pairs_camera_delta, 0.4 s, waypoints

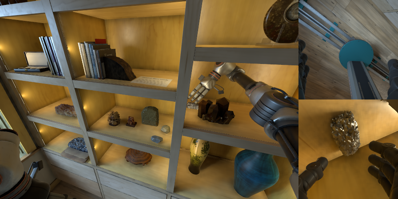R 269 -7 725, -55 75 37, -45 10 -89, 66, tips 0 -43 145, 23 41 146, 0 41 146, -23 40 146. L -295 335 351, 8 86 50, 96 -20 21, 126, tips 0 76 145, 23 -74 147, 0 -74 147, -23 -74 147. Base. Camera 1469, 0 -90 -43

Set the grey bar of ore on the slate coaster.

R: position x=-5 y=+23 z=-7 rotation rx=+4.3 ry=-0.3 rz=-24.2 grip=+1 thumb thumb_x=+0 thumb_y=+0 thumb_z=+0 index index_x=+0 index_y=+0 index_z=+0 middle middle_x=+0 middle_y=+0 middle_z=+0 ring ring_x=+0 ring_y=+0 ring_z=+0 | L: position x=+0 y=+0 z=+0 | base forward=+0 left=+0 turn_left=+0.0
